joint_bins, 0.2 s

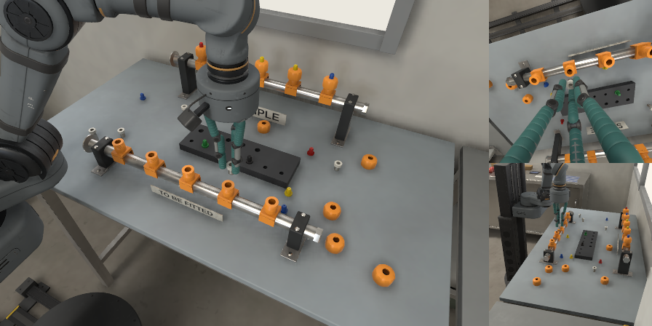R joints 26 37 24 75 -29 97 -119, 382 -406 154, 0 0 -100, -47 89 0, 18. Torso joints 676. Base. Camera -5 -618 600, 64 30 -71, 43 -90 1

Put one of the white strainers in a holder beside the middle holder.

126 133 126 136 132 119 128 33 128 128 128 128
